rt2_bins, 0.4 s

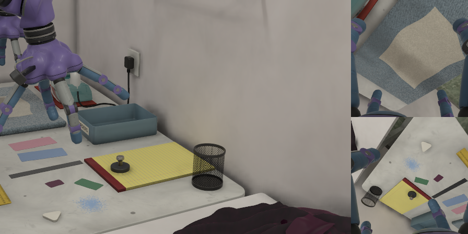R 495 -512 226, 21 -4 -98, 6 100 -3, 137, tips 0 -83 179, 145 0 157, 0 74 179, -145 0 157. L 604 258 151, 0 0 -100, 0 -100 0, 195, tips 0 110 179, 110 0 179, 0 -110 179, -110 0 179. Camera 111 -1534 621, 51 79 -33, 85 -53 5

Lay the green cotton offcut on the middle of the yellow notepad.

0 130 142 108 124 118 150 115 128 136 128 128 128 128 128 117 128 128 128 128 128 128 128 128 128 128 0 128 128 128 128 128 128 128 128 128 128 128 128
